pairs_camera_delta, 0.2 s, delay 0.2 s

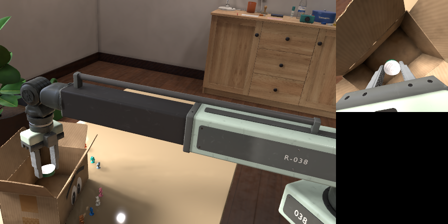R -371 174 946, -7 90 43, 57 -32 76, 47. Camera 710, 7 -90 -43

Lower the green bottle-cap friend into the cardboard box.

position x=-4 y=+43 z=+21 grip=-4
